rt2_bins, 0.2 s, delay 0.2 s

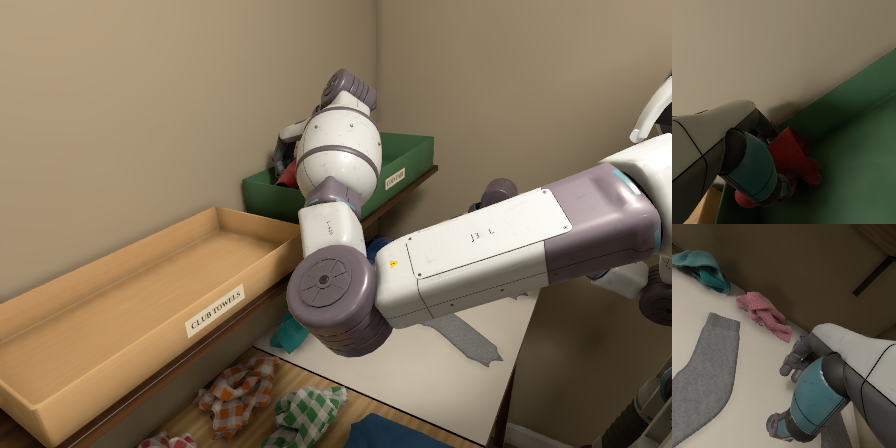R 518 -206 887, 3 1 -100, 100 9 3, 60, tips 21 18 153, 30 98 155, 5 98 154. L 754 124 1205, 21 2 -98, -98 -8 -21, 20, tips 22 -41 152, 30 -81 154, 6 -80 154. Base. Camera 81 824 1518, 57 -71 -41, -79 -61 -5

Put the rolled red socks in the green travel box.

0 128 128 128 128 128 128 127 128 128 128 128 128 128 128 128 128 122 127 120 127 137 128 245 128 128 128 128 128 128 128 128 128 128 128 128
